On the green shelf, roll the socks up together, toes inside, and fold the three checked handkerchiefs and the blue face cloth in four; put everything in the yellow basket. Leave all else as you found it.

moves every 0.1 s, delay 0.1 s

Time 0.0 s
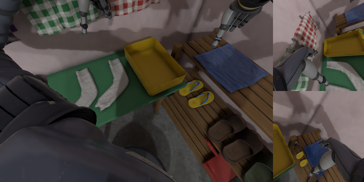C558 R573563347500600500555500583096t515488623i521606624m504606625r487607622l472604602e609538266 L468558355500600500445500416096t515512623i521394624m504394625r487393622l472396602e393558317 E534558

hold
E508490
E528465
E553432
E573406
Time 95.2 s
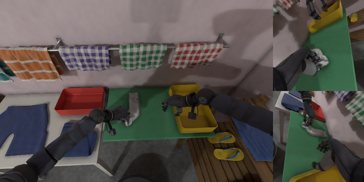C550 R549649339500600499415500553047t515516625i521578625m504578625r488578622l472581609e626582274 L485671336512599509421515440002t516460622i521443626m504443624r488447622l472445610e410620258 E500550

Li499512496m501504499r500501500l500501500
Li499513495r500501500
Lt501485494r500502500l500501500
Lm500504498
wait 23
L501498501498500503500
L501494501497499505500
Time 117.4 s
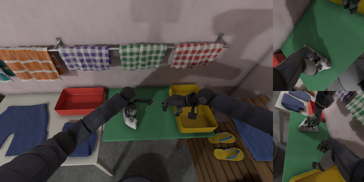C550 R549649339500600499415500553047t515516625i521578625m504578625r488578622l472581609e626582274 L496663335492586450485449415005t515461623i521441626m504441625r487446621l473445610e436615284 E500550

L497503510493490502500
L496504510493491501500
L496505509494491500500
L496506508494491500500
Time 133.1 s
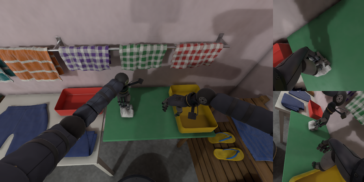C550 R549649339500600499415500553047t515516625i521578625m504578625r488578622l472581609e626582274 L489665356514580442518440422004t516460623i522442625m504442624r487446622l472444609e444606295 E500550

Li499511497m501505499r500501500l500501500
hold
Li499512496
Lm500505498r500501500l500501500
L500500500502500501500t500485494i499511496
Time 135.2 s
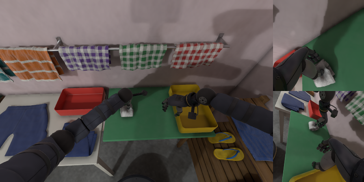C550 R549648339500600499415500553047t515516625i521578625m504578625r488578622l472581609e626582274 L487666361502600491523490403037t515479624i521427625m504427625r487426622l472424610e434615285 E500550

L500496500508500502500t501505500r500497500l500497500
L499494499505500501500t501505500i500497500m500496500r500496500l500497500
L500491499503500501500t500503500i500497500m500497500r500496500l500496500
L500491499502500500500
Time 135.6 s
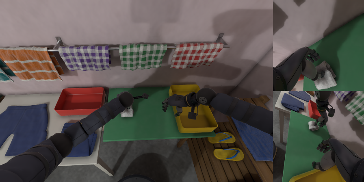C550 R549648339500600499415500553047t515516625i521578625m504578625r488578622l472581609e626582274 L487663361499600501523501403048t515485624i521423625m504422625r487422622l472420610e432616283 E500550

L500491499502500500500t500502500i500497500m500497500r500497500l500497500
L500490499
L500490499501500501500t500502500i500498500m500498500r500498500l500498500
L500492499
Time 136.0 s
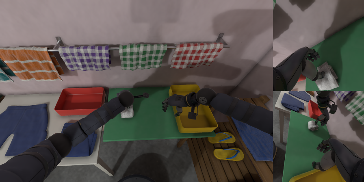C550 R549648339500600499415500553047t515516625i521578625m504578625r488578622l472581609e626582274 L487659361499600504523504403053t515487624i521420625m504419625r487419622l472416610e431616282 E500550

L500495499501500500500
L500497500
hold
hold
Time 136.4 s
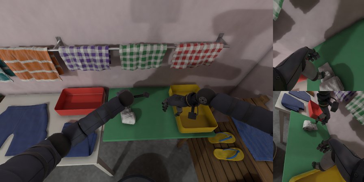C550 R549648339500600499415500553047t515516625i521578625m504578625r488578622l472581609e626582274 L487657361499600505523505403054t515488624i521419625m504419625r487418622l472415610e431616283 E500550

hold
hold
hold
hold
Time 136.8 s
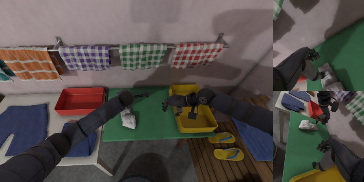C550 R549648339500600499415500553047t515516625i521578625m504578625r488578622l472581609e626582274 L487657361499600505523505403054t515488624i521419625m504419625r487418622l472415610e431616283 E500550

hold
hold
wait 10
L501501493501501500500l500501500e495500498
L502501484t500498500i500501500m500501500r500501500l500502500
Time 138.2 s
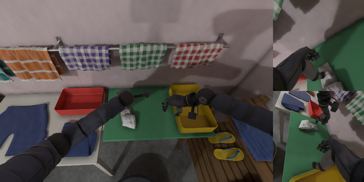C550 R549648339500600499415500553047t515516625i521578625m504578625r488578622l472581609e626582274 L487657361499600505523505403054t515488624i521419625m504419625r487418622l472415610e431616283 E500550

L502502475501503500500t500499500
L503502469501504500500t500499500r500502500
L503502467501504500500t500495499i500503500m500502499
L504503467501504500500t500498500i500502500m500502500r500502500l500501500
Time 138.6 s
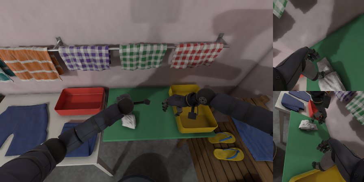C550 R549649339500600499415500553047t515516625i521578625m504578625r488578622l472581609e626582274 L488658351499600507519507402053t515487624i521420625m504419625r487419622l472417610e427618277 E500550

L503504469501504500500t500495500i500503500e489505485
L503505471501504501500t500501500i500500501e490504487
L502507475503503501500e493504486
L503509480505502500500i500499500
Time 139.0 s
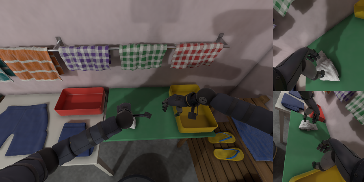C550 R549648339500600499415500553047t515516625i521578625m504578625r488578622l472581609e626582274 L490659337499600509513509401046t515483624i521422625m504421625r487421622l472418610e422621270 E500550

L502512485507501501500
L501513490508500501500
L500513494508500501500
L500512496507500500500
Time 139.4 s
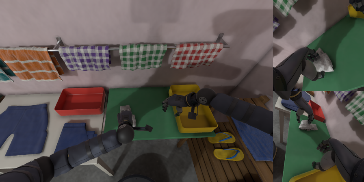C550 R549649339500600499415500553047t515516625i521578625m504578625r488578622l472581609e626582274 L491664331498598519511519403049t515485624i521421625m504421625r487421622l472418610e421623263 E500550

L500511498506500500500
L500510498505500501500
L501508498504500501500
L501506499503500500500
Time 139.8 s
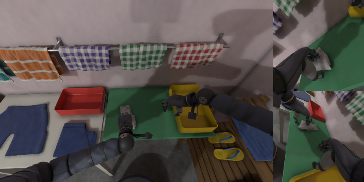C550 R549649339500600499415500553047t515516625i521578625m504578625r488578622l472581609e626582274 L491669330497596528511529405049t515485624i521421625m504421625r487421622l472418610e421624260 E500550

hold
hold
hold
hold
hold
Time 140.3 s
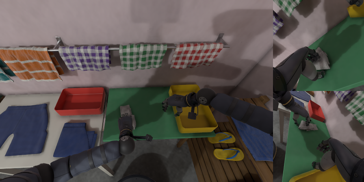C550 R549649339500600499415500553047t515516625i521578625m504578625r488578622l472581609e626582274 L491671330497595531511531406049t515485624i521421625m504421625r487421622l472418610e421625259 E500550

L500501500t500500501
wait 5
L499502501501500500500t500499500i500502500m500502500r500502500
L499502502502500500500t500496499m500501500r500506500l500506500
L499502502502500501500t500489498i500505499m500503499
L499502502502500501500t501487498i500506499m500503499r500505500l500506500
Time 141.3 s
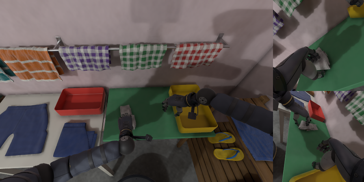C550 R549649339500600499415500553047t515516625i521578625m504578625r488578622l472581609e626582274 L491671330497595532511532406046t515483625i521422625m504422625r487423622l472420610e421625259 E500550

L500501502502500500500t501483497i500509499m500505499r500503500
L500501502502500500500t501485496i500509499m500506499r500503500l500503500
L500501501502500500500t501488497i500508499m500506500r500504500l500504500
L499500501502500500500t500492498i500507499m500506500r500505500l500505500
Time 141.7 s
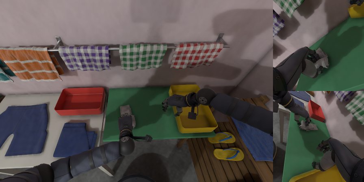C550 R549649339500600499415500553047t515516625i521578625m504578625r488578622l472581609e626582274 L491671331496594535510535407022t516466621i521431624m504427624r487428622l472426610e421625259 E500550

L499500502t500497500m500505500r500505500l500505500
Lt500500501r500504500l500505500
L500500502499500500500t500501501i500502500m500503500r500504500l500504500
L500500502498500500500t500502501r500503500l500503500
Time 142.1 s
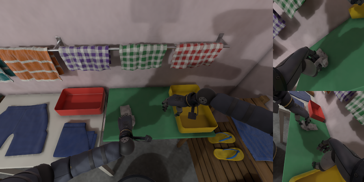C550 R549649339500600499415500553047t515516625i521578625m504578625r488578622l472581609e626582274 L491671332496593536510537408010t516460620i521437624m504433624r487434622l472432610e421625259 E500550

L500500503498500500500m500502500r500503500l500503500
L499500503498500500500t500499500i500502500m500502500
L499500502t500496499i500503500m500503500r500502500
L499500502498500500500t500493499i500504500l500501500
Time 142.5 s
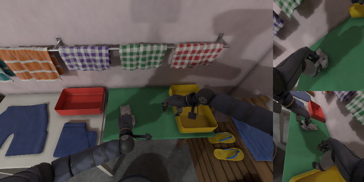C550 R549649339500600499415500553047t515516625i521578625m504578625r488578622l472581609e626582274 L491671333496594534510534407011t516462621i521438624m504435624r487437622l472436610e421625260 E500550

L500500502497500499500t500491497i500506499m500504499r500502500l500502500
L500499501496500499500t500491497i500506498m500504499r500502500
L500499500496500500500t501490497i500507498m500505499r500503500l500503500
L500500500497500500500
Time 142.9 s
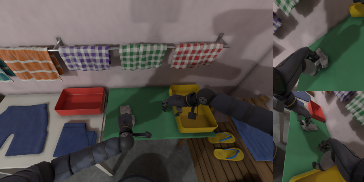C550 R549649339500600499415500553047t515516625i521578625m504578625r488578622l472581609e626582274 L491671333497595530511530405005t516459621i521440624m504437624r487439622l472438610e421624261 E500550

L500500500497500500500
L500500501496500499500t500490496i499508498m500505499r500502500l501502500
L500500501496500499500t500489496
L500500500496500500500i499509498
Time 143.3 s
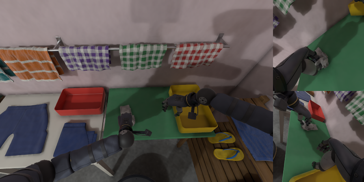C550 R549649339500600499415500553047t515516625i521578625m504578625r488578622l472581609e626582274 L491670333497597525511525404005t517458622i521439625m504439625r487442622l472440610e421624262 E500550

L500500500496500500500i500509497m501505498r500502500
L500500500496500500500t501488495i500510497l500501500
L499500500496500499500
L499500500497500499500
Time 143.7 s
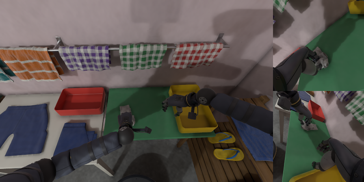C550 R549649339500600499415500553047t515516625i521578625m504578625r488578622l472581609e626582274 L491670333497598519511519402004t516459622i521440625m504440625r487443622l473441610e422624263 E500550

L500500500498500500500
hold
Lm500505499
Lr500501500l500501500
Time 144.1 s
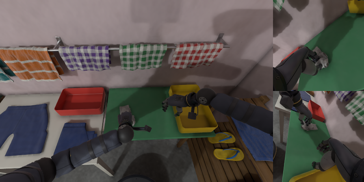C550 R549649339500600499415500553047t515516625i521578625m504578625r488578622l472581609e626582274 L491670333498599516511516402004t517459622i521440625m504440625r487444622l473442610e422623263 E500550

Lt500487495
Lm500505498
Li500510497r500501499
Lt501486495
Lm500505498
Lr500501500l500501500
L499499502497499500500i499511496m500506498
L499496504494499499500
L499494506491499499500e501495513
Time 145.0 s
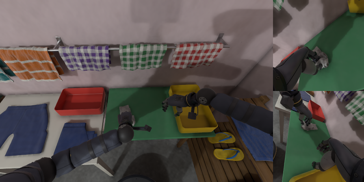C550 R549649339500600499415500553047t515516625i521578625m504578625r488578622l472581609e626582274 L491670333498599514512514402003t517459623i521440625m504441625r487445622l473444610e422623264 E500550

L498492508489499499500t500485494r500501500
L498491509488498498500
L499492508488498498500
L498492509488498498500
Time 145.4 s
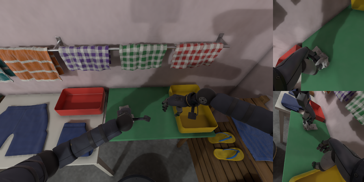C550 R549649339500600499415500553047t515516625i521578625m504578625r488578622l472581609e626582273 L490667335500600499514499401003t517459623i521441625m504441625r487446622l473444610e423621269 E500550

L497493511488498498500
L498494511489497498500
L497495511489497499500l500501500
L496496511489497499500
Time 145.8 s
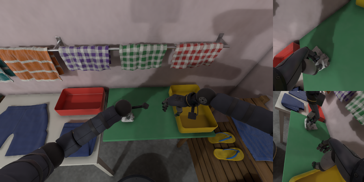C550 R549649339500600499415500553047t515516625i521578625m504578625r488578622l472581609e626582274 L489664339504598481517480403003t517459623i521441625m504442625r487446622l473444610e427619276 E500550

L497496512489497498500
L497497512489497498500
L497498512490497498500
L496500512491497498500
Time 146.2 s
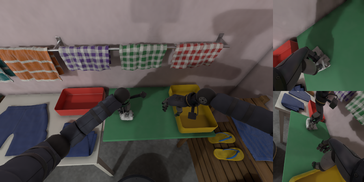C550 R549649339500600499415500553047t515516625i521578625m504578625r488578622l472581609e626582274 L488662344508593464520463409003t517459623i521441625m504442625r487446622l473445610e431616282 E500550

L496501512492497498500
L497502511493497498500
L497502511494497498500
L497503511494497498500
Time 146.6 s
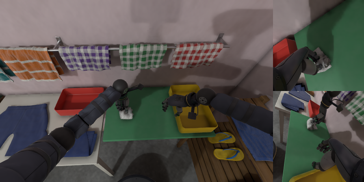C550 R549649339500600499415500553047t515516625i521578625m504578625r488578622l472581609e626582274 L487662348513587453523451416003t516459623i521441625m504442625r487446622l473445610e435613287 E500550

L496505511494497499500
L497506510495498499500
L498506509497498499500
L497507509498498499500
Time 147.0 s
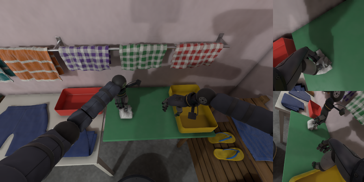C550 R549649339500600499415500553047t515516625i521578625m504578625r488578622l472581609e626582274 L485664353517582446525443422003t516459623i521441625m504442625r487446622l473445610e439609292 E500550

L497507508498498499500
L498506506498498499500
L499504504
L499502502
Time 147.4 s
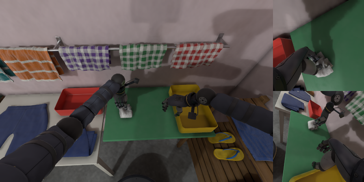C550 R549649339500600499415500553047t515516625i521578625m504578625r488578622l472581609e626582274 L484667356520580443526440425003t516459623i521441625m504442625r487446622l473445610e441607295 E500550

hold
L500500500
hold
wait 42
L500500500501500501500
